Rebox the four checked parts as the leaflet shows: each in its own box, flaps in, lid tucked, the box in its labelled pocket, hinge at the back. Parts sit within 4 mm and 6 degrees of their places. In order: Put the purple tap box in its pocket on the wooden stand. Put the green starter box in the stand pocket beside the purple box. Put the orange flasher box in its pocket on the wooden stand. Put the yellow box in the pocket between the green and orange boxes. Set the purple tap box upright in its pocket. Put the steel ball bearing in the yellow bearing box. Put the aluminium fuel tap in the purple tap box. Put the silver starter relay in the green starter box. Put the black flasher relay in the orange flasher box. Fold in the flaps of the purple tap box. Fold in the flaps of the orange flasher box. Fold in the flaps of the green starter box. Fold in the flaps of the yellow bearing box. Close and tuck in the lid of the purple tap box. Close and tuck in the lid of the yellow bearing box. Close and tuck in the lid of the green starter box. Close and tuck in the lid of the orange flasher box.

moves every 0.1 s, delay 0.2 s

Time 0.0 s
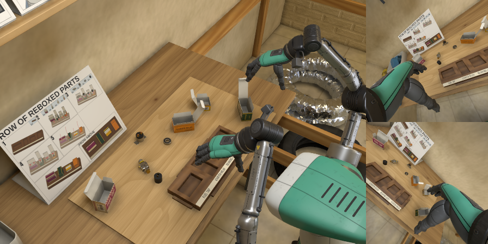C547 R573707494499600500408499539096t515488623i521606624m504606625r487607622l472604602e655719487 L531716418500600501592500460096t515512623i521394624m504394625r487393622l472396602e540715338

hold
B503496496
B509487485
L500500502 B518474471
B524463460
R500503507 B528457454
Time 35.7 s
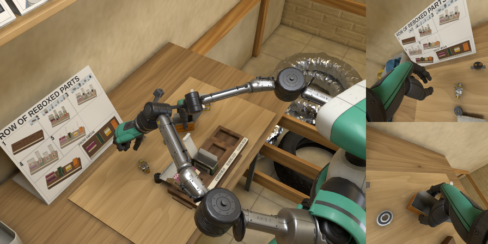C547 R504771511499600499483501599046t515516624i524578626m506577625r490540566l478539560e594711495 L461736450501600501599499484016t515469625i524438625m506438625r490460566l479461560e524702369

Rt500499500i500493500m500499500
Rt500502499i500498499m500499499
Rt501507499i499497499m500497499r500500499l501500499
Rt501513499i499496499m500495499r500500497l501500497
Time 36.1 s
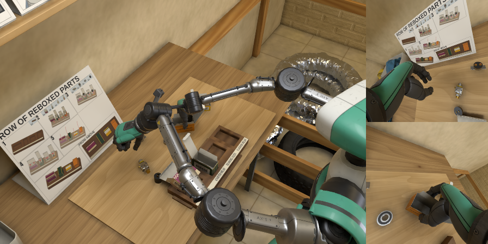C547 R504771511499600499483501599043t515516624i524573626m506574625r490540566l478539560e594711495 L461736450501600501599500484016t515469625i524438625m506438625r490460566l479461560e524702369

Rt501513498i499495499m500495499
R500499500i499493499m500494498r500500497l501500497
R500493500t501512498m500493498r500500497l501501497
R500486500
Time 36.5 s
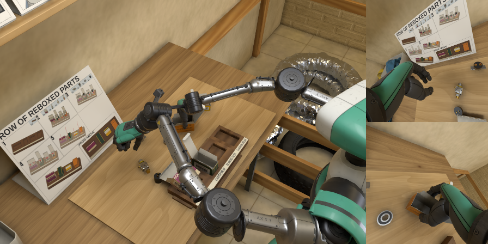C547 R504771511499600499483501599040t515519624i524574626m506574625r490540563l479539557e594711495 L461736450501600501599500484016t515469625i524438625m506438625r490460566l479461560e524702369

R500478500r500500497l500500498
R500474500l500500498
R501478500r500501497l500500498
R501485500
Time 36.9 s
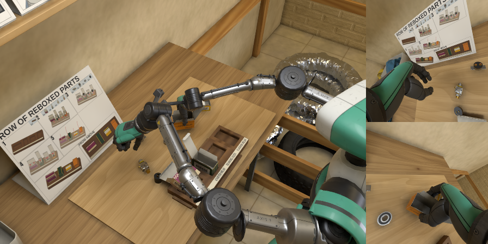C547 R504763511499600499483501599040t515518624i523573626m506573625r490540559l479539554e595708495 L461736450501600501599500484016t515469625i524438625m506438625r490460566l479461560e524702369

R500492500r500501498l500501499
hold
hold
Rt500512498r499501499l500501499
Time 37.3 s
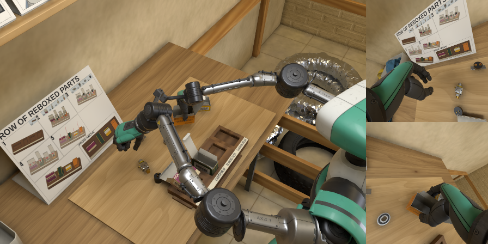C547 R504759511499600499483501598040t515518624i523573626m506573625r490541557l479540552e595706495 L461736450501600501599500484016t515469625i524438625m506438625r490460566l479461560e524702369

hold
R503500499500496500500
R508501497500490500500r500502499
R515500495500481500500
R520500492500472500500e534488537
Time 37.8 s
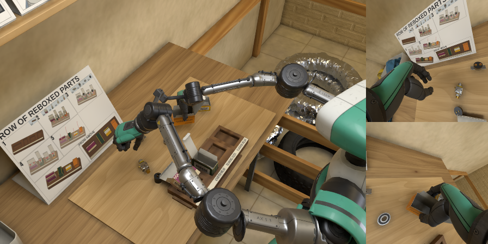C547 R505759511499600499479501598040t515518624i523573626m506573625r490542556l478541551e597706498 L461736450501600501599499484016t515469625i524438625m506438625r490460566l479461560e524702369

R523499491500465500500e539488538
R524500490499462499500e540493535
R523500490499462499500e539498531
R521499491499462500500e537502527
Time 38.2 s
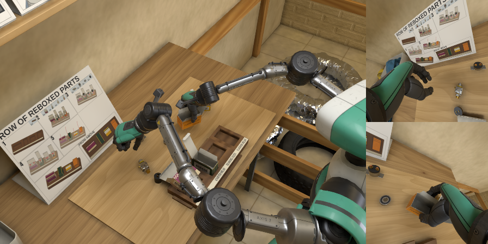C547 R513760508499600500443500582040t515518624i523573626m506573625r490543556l478541551e611701512 L461736450501600501599499484016t515469625i524438625m506438625r490460566l479461560e524702369

R521500491499462500500e536506524
R521500492499461500500e534509521
R521500492499461500500
R520499492499462500500
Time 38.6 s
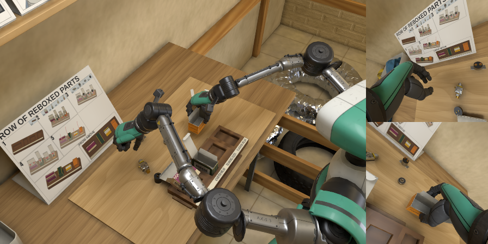C547 R521760504500600500410500543040t515518624i523573626m506573625r490543556l478541551e626703522 L461736450501600501599499484016t515469625i524438625m506438625r490460566l479461560e524702369

R519499491499462500500
R519500491499461500500
R520500492499461500500
R520500492499462500500e507513504
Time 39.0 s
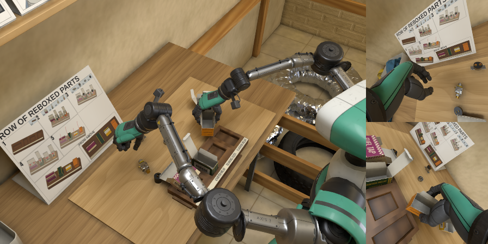C547 R529760500500600500400500492040t515518624i523573626m506573625r490543556l478541551e635709527 L461736450501600501599500484016t515469625i524438625m506438625r490460566l479461560e524702369

R520501492500462499500e503511502
R520501491500462499500e499513501
R519502492499465500500e495511500
R517502493499471500500e496509500
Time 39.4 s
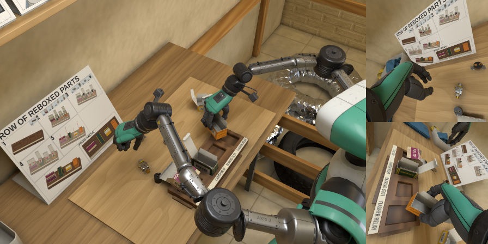C547 R537760497500600501418501443040t515518624i523573626m506573625r490543556l478541551e637714528 L461736450501600501599500484016t515469625i524438625m506438625r490460566l479461560e524702369

R516503494499480500500e498505500
R516507493499489499500
R512506494
hold
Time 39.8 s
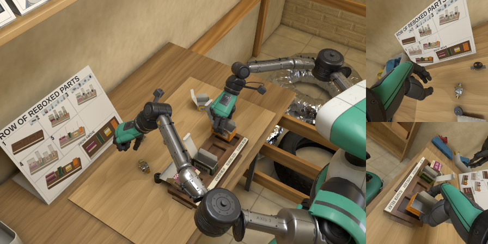C547 R544761494499600500443500418040t515518624i523573626m506573625r490543556l478541551e638717528 L461736450501600501599499484016t515469625i524438625m506438625r490460566l479461560e524702369

hold
hold
R500500500
hold
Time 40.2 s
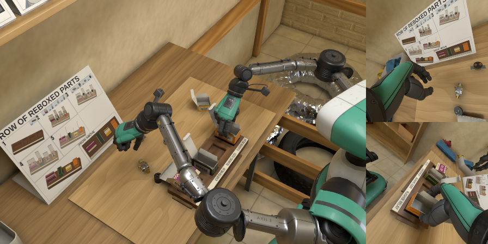C547 R546763493500600500444500417040t515518624i523573626m506573625r490543556l478541551e639717529 L461736450501600501599499484016t515469625i524438625m506438625r490460566l479461560e524702369

R500502501501501499500
R499505501501502499500
R499509501
R500510500500501500500
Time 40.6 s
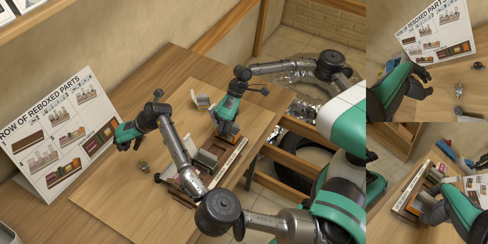C547 R546764493501600501443501418040t515518624i523573626m506573625r490543556l478541551e638717529 L461736450501600501599500484016t515469625i524438625m506438625r490460566l479461560e524702369

R500510500
R500508500
R500505500
R500502500
